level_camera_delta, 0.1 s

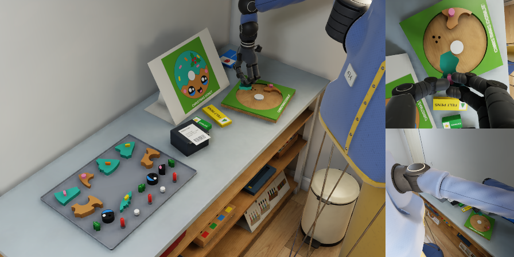R 247 1152 1774, 1 100 -3, 56 -3 -83, 0, tips 0 -12 159, 15 12 161, -15 3 158. Camera 1276, 1 63 78, 100 -1 0

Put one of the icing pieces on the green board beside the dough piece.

R543511545501494500500t500507496i500490495m500500500
